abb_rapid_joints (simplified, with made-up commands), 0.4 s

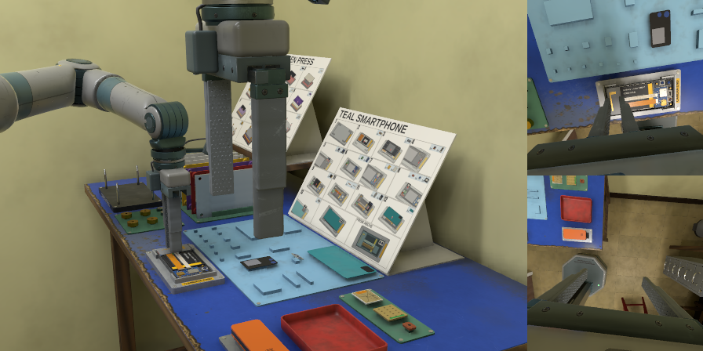R joints -11 123 35 127 -52 85 -131, 389 -349 1118, 0 0 -100, 0 -100 0, 128. L joints 94 62 -103 132 84 -81 74, 447 301 836, 0 0 -100, 8 -100 0, 20. Torso joints 628. Base. Camera 219 -871 1285, 33 91 -25, 94 -35 -2
T_ROB_R: MoveAbsJ [-11.1,123.5,34.6,126.9,-51.7,85.3,-131.1], v10, fine, tool0;
T_ROB_R: g_MoveTo 128.0;
T_ROB_L: MoveAbsJ [93.7,61.8,-103.4,131.7,84.3,-81.3,74.5], v10, fine, tool0;
T_ROB_L: g_MoveTo 19.7;
Set_torso [627.9];
Set_base [0.0,0.0,0.0];

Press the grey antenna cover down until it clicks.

T_ROB_L: MoveAbsJ [93.1,61.6,-103.6,131.5,83.8,-81.0,74.5], v10, fine, tool0;
T_ROB_L: g_MoveTo 0.5;
Set_base [0.1,-0.1,0.0];
